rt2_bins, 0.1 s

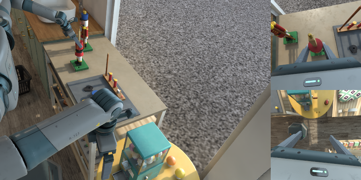R 408 -495 483, 0 0 -100, 0 -100 0, 128. L 510 632 215, 49 10 -87, 20 -98 0, 57. Base. Camera 284 -872 1168, 35 66 -67, 93 -33 16

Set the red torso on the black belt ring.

0 128 128 128 128 128 128 0 128 128 126 128 128 128 161 128 128 128
